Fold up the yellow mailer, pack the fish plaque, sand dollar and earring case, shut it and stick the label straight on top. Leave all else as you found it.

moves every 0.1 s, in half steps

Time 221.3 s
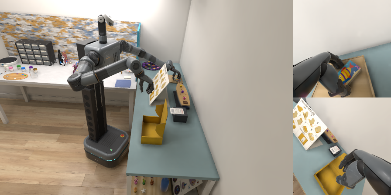C534 R513657500491600498596509526020t517528624i525565625m506565624r486566621e410634476 L614740708508599490409503459064t517493623i527413625m506411624r484413621e503662695

Lt500494500i500505500m500505500r500505500
Lt500500501i500501500m500505500r500505500
Lm500505500r500505500
Lm500505500r500505500
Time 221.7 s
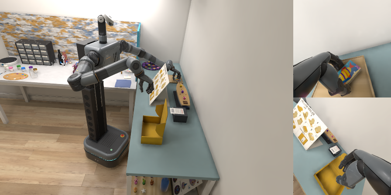C534 R513657500492600498596509526020t517528624i525565625m506565624r486566621e410634476 L614739708508599490409503459057t517490624i527415625m506418624r484420621e503662695

Lm500504500r500505500
L500498500t500501500m500505501r500505500
L500488500r500505500
L500462500t500499500m500499500r500499500
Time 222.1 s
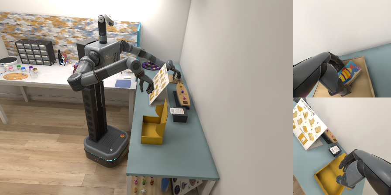C534 R513657500491600498596509526020t517528624i525565625m506565624r486566621e410634476 L614739708508599490409503459056t517492624i527415625m506422625r485426621e503662696

L500434500t501492500i500504500m500500499
L500412500t501487499i499507500m500502499r500498500
L498410499t501486498i499508499m500505499r500501500
L498442499t500499500i500503500m500504500r500505500
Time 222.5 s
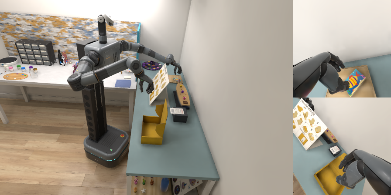C534 R513657500492600498596509526020t517528624i525565625m506565624r486566621e410634476 L614720709509599491409504459038t518479623i526423624m506425624r485425621e499653703

Lt499498500i500504500m500504500
Lt499498501i500504501m500504501r500505500
Li500505500m500504500r500505500
L500500500t500496500i500505500m500504500r500505500
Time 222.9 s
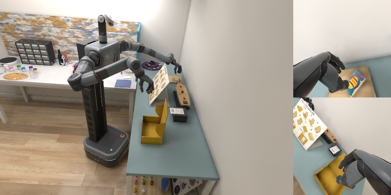C534 R513657500491600498596509526020t517528624i525565625m506565624r486566621e410634476 L614720708508599490409503459032t517477624i526428625m506430624r485431621e499651704

Lt500496500i499506500m500505500r500505500
Lt500495500m500504500r500505500
L499498502t500496500i499505500m500505500r500505500
Lt500496500i499506500m500505500r500505500
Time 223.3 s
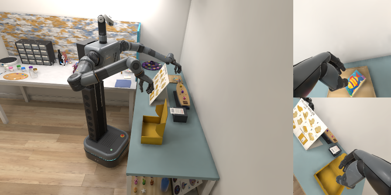C534 R513657500492600498596509526020t517528624i525565625m506565624r486566621e410634476 L614719708508599490409503459022t517473624i525433625m506435624r486437621e499651704

L500500500t500495500i499506500m500505500r500505500
Lt500495500i499506500m500505500r500505500
Lt500495500i499506500m500505500r500505500
Lt500495500i499506500m500505500r500505500
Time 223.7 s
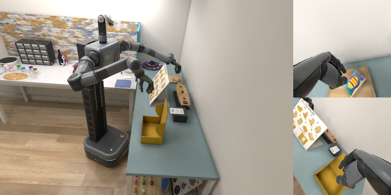C534 R513657500491600498596509526020t517528624i525565625m506565624r486566621e410634476 L614719708508599490409503459008t517466624i524442625m506442625r487444621e499651704

Lt500495500i499507500m500505500r500505500
Lt500495500i499506499m500505500
L499502502t500505500i501492499m500492500r499492499
L499508502502500501500t500513500i501484500m500487500r499488500
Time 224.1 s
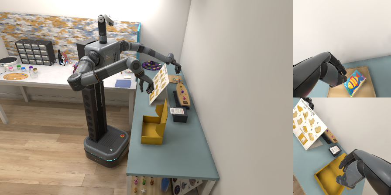C534 R513657500491600498596509526020t517528624i525565625m506565624r486566621e410634476 L614720709508599490409503459007t517465624i524443624m506442625r487443621e499651704

L496514502503500503500t500518500i502484500m500484500r499485500
L496516502504500501500t500518500i502482500m500483500r499485500
L497516500504498501500t500518500i502482500m500481500r498483500
L499516502t500518500i502481500m500482500r498480500
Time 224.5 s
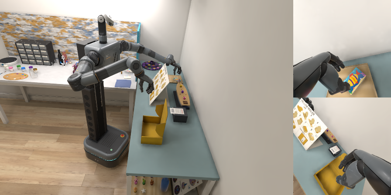C534 R513657500491600498596509526020t517528624i525565625m506565624r486566621e410634476 L613723709507600493409503458053t517488624i527419625m506419625r485422621e499653703

L499514502502500501500i501487500m500487500r499485500
L497514503503500503500r499490500
L496514502503498503500m500497500
L497516500
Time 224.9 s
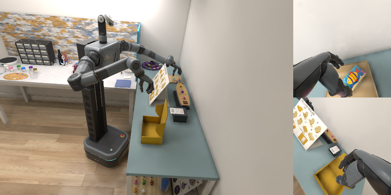C534 R513657500491600498596509526020t517528624i525565625m506565624r486566621e410634476 L613726709505600495409502458072t517498624i528409625m506409625r483409621e500655702

L499516502503500500500
L499514502504500501500
L499514502
L497516500
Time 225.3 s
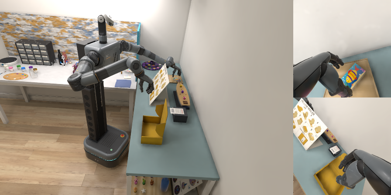C534 R513657500491600498596509526020t517528624i525565625m506565624r486566621e410634476 L612730710504600497409503458072t517498624i528409625m506409625r483409621e501657701

L497516500
L499516502
L500516500
L500516500
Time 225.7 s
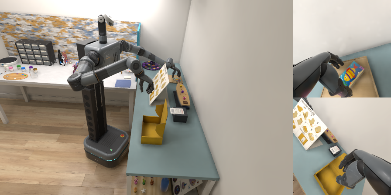C534 R513657500492600498596509526020t517528624i525565625m506565624r486566621e410634476 L612734710504600497409503458072t517498624i528409625m506409625r483409621e501659699

L500516500
L500518500
L500522500
L500526500
